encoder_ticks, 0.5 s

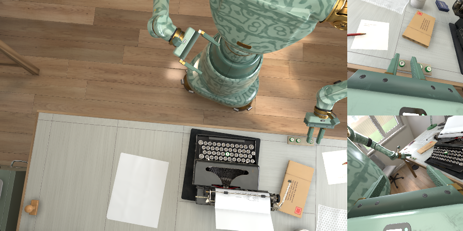R joints -14 30 3 138 -108 84 -66, 275 -112 283, 12 96 -26, 95 -19 -27, 110. L joints -4 70 -51 109 127 59 103, 356 440 46, 78 24 -58, 30 -96 0, 31. Torso joints 376. Base. Camera 709 -72 1384, -16 -7 -98, -38 92 0
1888,2393,2082,3620,814,3005,1297,110,2001,2846,1463,3290,3495,2721,3223,31,376,0,0,2048

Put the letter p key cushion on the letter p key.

1888,2393,2082,3620,814,3005,1297,110,1997,2842,1462,3271,3481,2703,3243,22,376,0,0,2048
